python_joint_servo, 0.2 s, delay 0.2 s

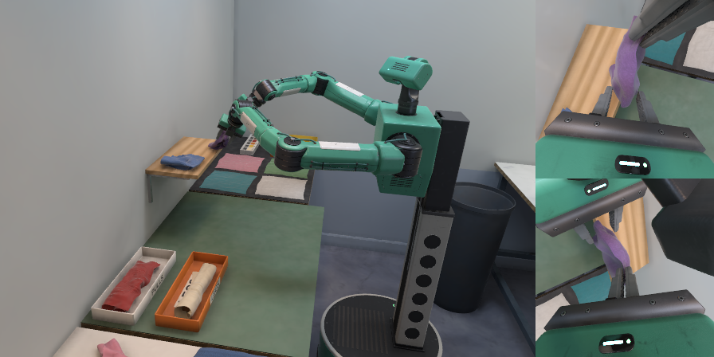R joints 109 26 -98 87 68 -66 -23, 776 -83 1223, 70 7 -71, 71 -1 71, 5. L joints 92 20 -81 74 80 -61 -27, 788 -6 1166, 48 -43 -77, -88 -23 -42, 44. Torso joints 686. Base. Camera 316 1724 1754, 14 -91 -39, -98 -18 5
right.servo_j([1.898, 0.454, -1.719, 1.517, 1.182, -1.148, -0.406])
right.gripper.move(0.005)
left.servo_j([1.608, 0.346, -1.408, 1.287, 1.401, -1.065, -0.473])
left.gripper.move(0.044)
torso.move(0.686)
base.move(0.000, 0.000, 0.000)

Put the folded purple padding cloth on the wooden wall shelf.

left.servo_j([1.607, 0.347, -1.407, 1.290, 1.398, -1.061, -0.472])
left.gripper.move(0.034)
